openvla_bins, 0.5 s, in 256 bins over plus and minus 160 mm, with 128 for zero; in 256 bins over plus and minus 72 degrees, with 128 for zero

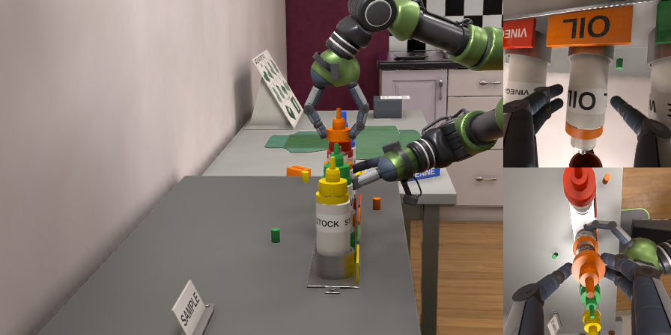R 164 -71 1438, 7 97 23, 99 -3 -15, 38, tips 0 -27 145, 12 27 146, -12 28 146. L 176 30 1465, -84 30 45, -40 23 -89, 69, tips 0 44 146, 12 -43 147, -12 -43 147. Base. Camera 483, -3 -97 -23

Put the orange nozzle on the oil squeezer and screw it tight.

128 140 137 128 128 128 46 128 128 128 128 128 128 128 128 128 128 128 128 128 128 128 142 128 128 128 128 128 128 128 128 128 128 128 128
